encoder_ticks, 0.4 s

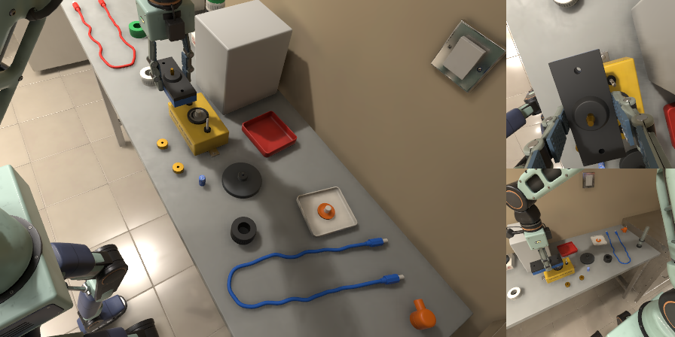R joints 8 34 51 100 -31 60 -33, 456 244 159, 1 0 -100, 100 -5 1, 55. Torso joints 376. Base. Camera 219 -313 675, 41 40 -82, 82 -56 14
2136,2440,2631,3186,1695,2736,1674,55,376,0,0,2048

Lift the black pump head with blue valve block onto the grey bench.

2011,2471,2613,3229,1655,2676,1826,44,375,0,0,2048
